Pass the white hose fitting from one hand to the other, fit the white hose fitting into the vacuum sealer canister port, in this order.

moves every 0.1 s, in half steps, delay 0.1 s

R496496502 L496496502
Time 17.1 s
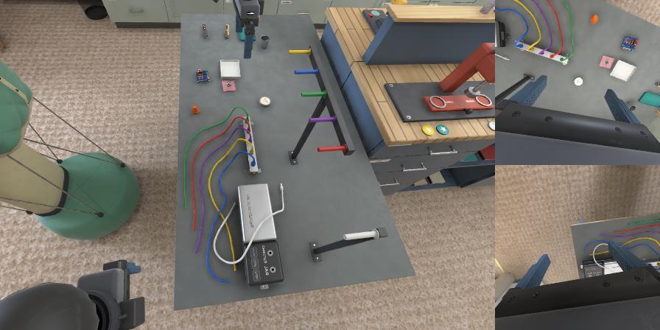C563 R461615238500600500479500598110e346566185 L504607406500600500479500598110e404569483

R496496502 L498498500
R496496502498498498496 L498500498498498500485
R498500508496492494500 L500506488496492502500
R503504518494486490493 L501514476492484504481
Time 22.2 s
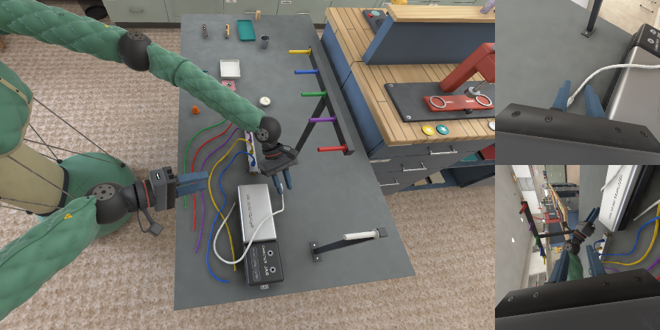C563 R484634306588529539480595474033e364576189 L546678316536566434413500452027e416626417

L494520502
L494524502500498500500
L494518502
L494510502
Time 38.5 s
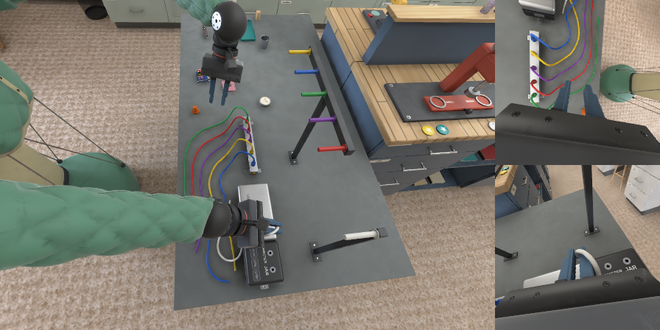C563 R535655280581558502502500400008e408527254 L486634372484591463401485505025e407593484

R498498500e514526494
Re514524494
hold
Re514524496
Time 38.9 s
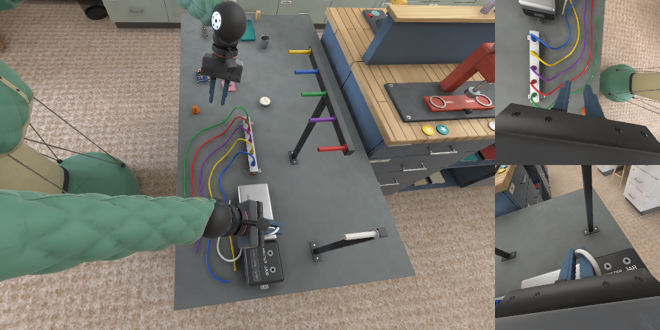C563 R535655280581558501502500400008e408528251 L486634372484591463401485505025e407593484

hold
Re514522498
hold
hold
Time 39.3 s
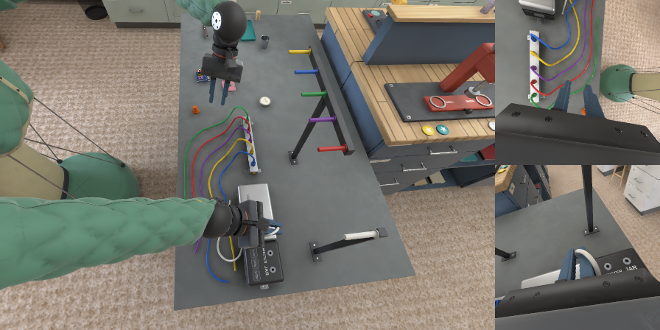C563 R535655280581558501502500400008e407530249 L486634372484591463401485505025e407593484

hold
R496498496
R494502488e510528486
R491506472e503542460
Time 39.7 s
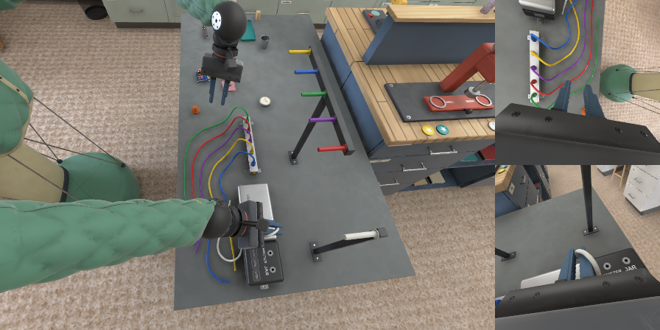C563 R534656279581558501502500400008e406531247 L486634372484591463401485505025e407593484

R489510456e496550444
R487512448e492554440
R487514452e495548452
R489514466500502498500e505540474
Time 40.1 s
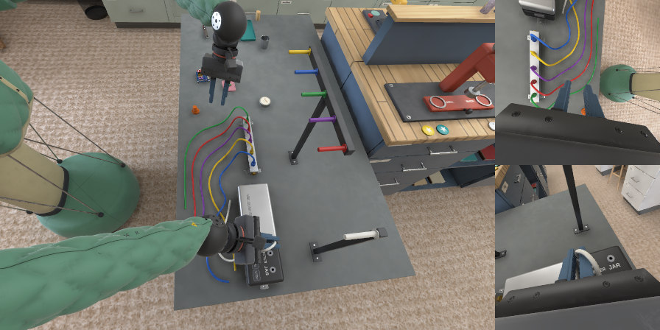C563 R532660269581558501502500400008e402538233 L486634372484591463401485505025e407593485

R493514480e514536488
R496514492500500500500
R498512498
R498510500
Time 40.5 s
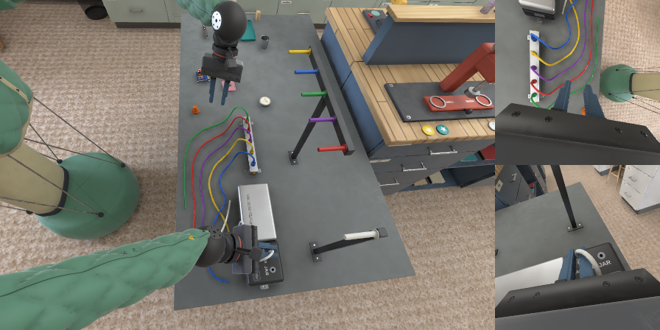C563 R532664266581558501501500400008e401542230 L486634372484591463401485505025e407593485

R496506502
R496502502
hold
R498500502
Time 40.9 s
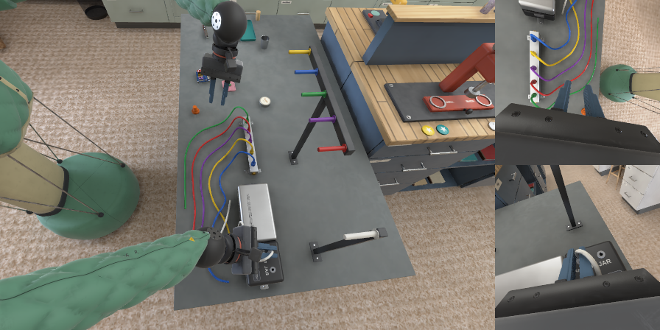C563 R532665266582557501501500400008e402544229 L486634372484591463401485505025e407593484

hold
hold
R496500504
hold
R494498502
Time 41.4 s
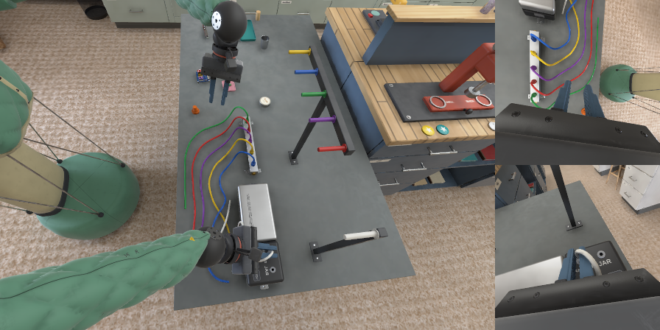C563 R532665266582557501501500400008e402544230 L486634372484591463401485505025e407593484

R494498500
hold
R496498500
R498500500
R498504502
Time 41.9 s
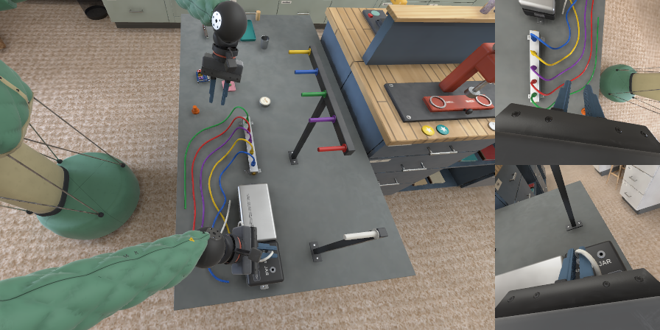C563 R532665266582558501501500400008e402544229 L486634372484591463401485505025e407593485

R496508502
hold
R496506502
hold
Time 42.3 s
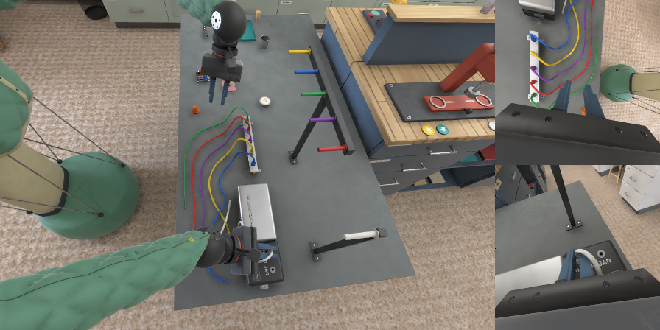C563 R532665266582557501501500400008e402545229 L486634372484591463401485505025e407593484

hold
R496510502
R498516502500500504500
R498518500
R498522502500500506500
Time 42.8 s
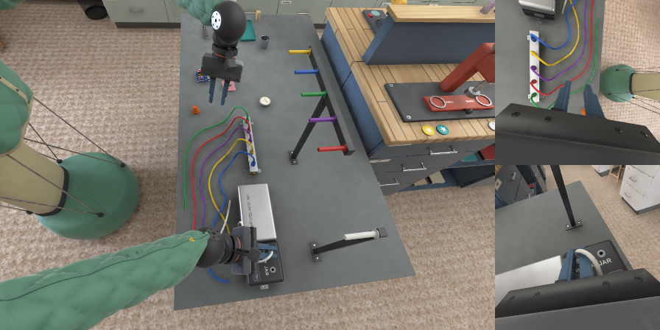C563 R532666266582557501501500400008e403546229 L486634372484591463401485505025e407593484

R498518500
R498522502
hold
R498522500 L500498500
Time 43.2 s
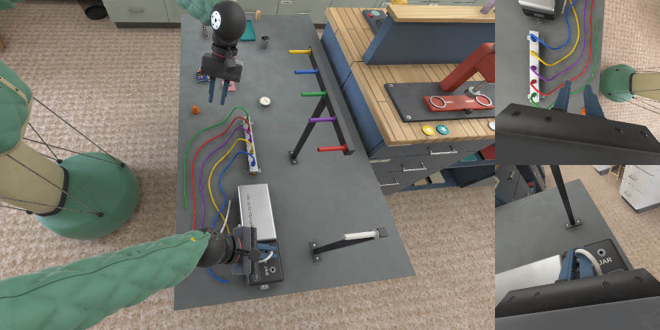C563 R532667266582557500501500400008e403546230 L486634372484591463401485505025e408593484

hold
hold
R498512500500500504500
R496502502500500502500
R496498502
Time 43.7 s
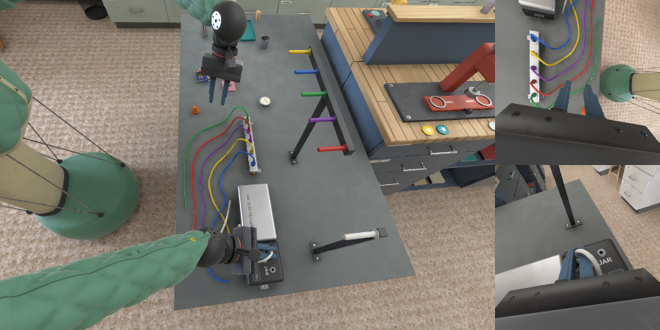C563 R532667266582558500501500400008e403546230 L486634372484591463401485505025e408593484

R496494502
R498492502
hold
hold
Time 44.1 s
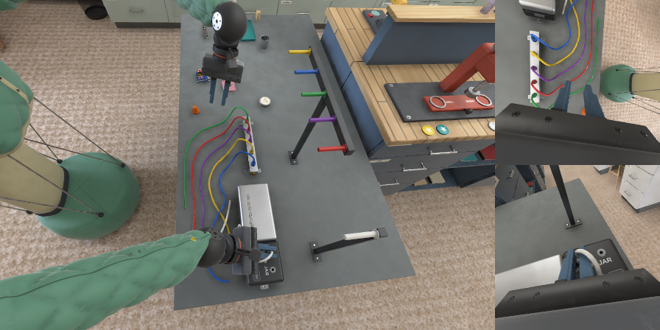C563 R532667266581558500501500400008e403544231 L486634372484591463401485505025e407593484

hold
hold
hold
R496490502
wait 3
R496492502
R496496502500500498527
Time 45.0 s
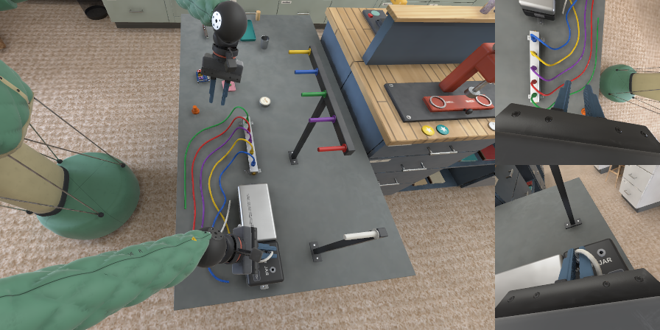C563 R532667266581559500501500400008e403544231 L486634372484591463401485505025e407593485

hold
hold
hold
hold
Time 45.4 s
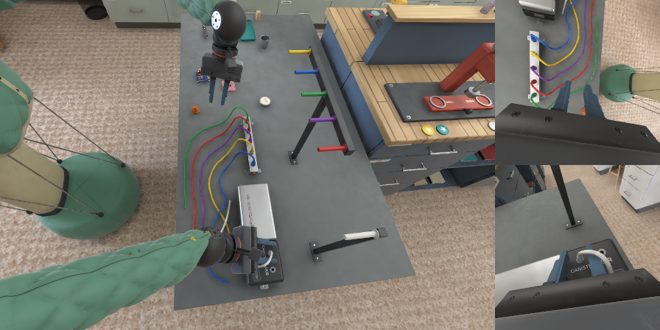C563 R532667266581558500501500400035e403544230 L486634372484591463401485505025e407593485

hold
hold
hold
R494492500
R484484500
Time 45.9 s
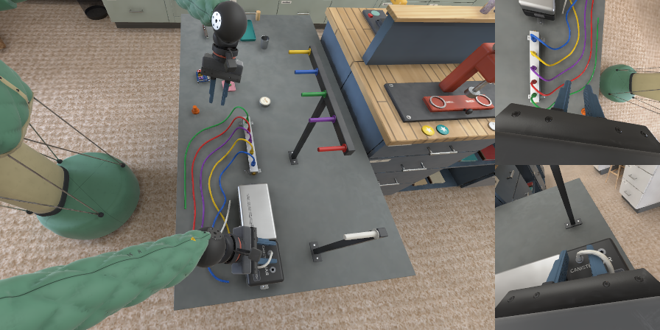C563 R532667266581558500501500400035e402544230 L486634372484591463401485505025e407593484

R472476501
R458464499
R450450499 L496496502
R442440500
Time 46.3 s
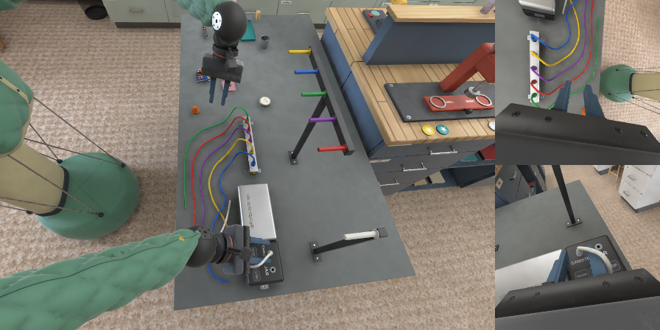C563 R524661266581558501501500400035e396538227 L486634372484591463401485505025e407593485

R438434500
R446440500
R458450501
R476470501
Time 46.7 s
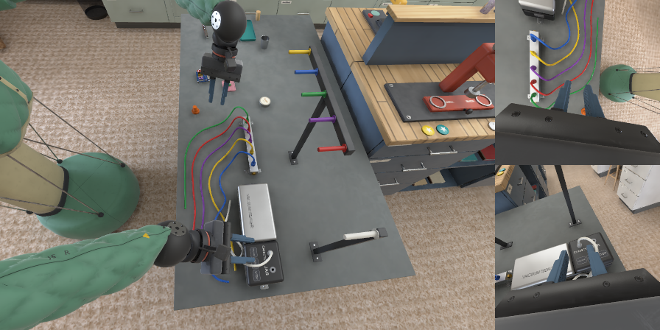C563 R513648266582558501501500400035e385527226 L486634372484591463401485505025e407593485

R488486500
hold
hold
hold
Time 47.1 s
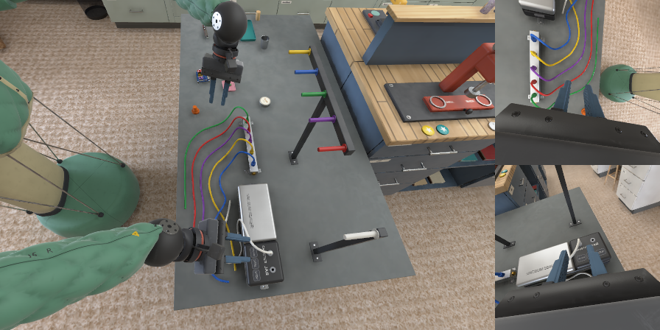C563 R512647266581558500501500400035e384526226 L486634372484591463401485505025e407593484

R496494502
hold
hold
R498498500
R498500500
